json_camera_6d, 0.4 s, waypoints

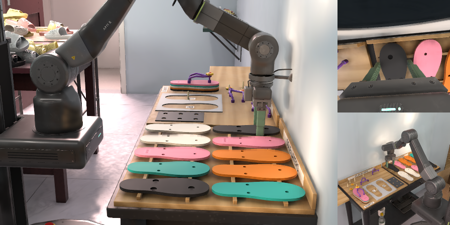R 255 39 1299, 0 96 30, -9 29 -95, 77. Base. Camera 459, -1 -96 -30
{"arm": {"position": [0.255, 0.039, 1.299], "rotation": [0.996, 0.026, -0.090, -0.093, 0.294, -0.951], "gripper": 0.077}, "base": [0.000, 0.000, 0.000]}

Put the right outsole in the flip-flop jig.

{"arm": {"position": [0.255, 0.028, 1.296], "rotation": [0.996, 0.026, -0.090, -0.093, 0.294, -0.951], "gripper": 0.069}, "base": [0.000, 0.000, 0.000]}
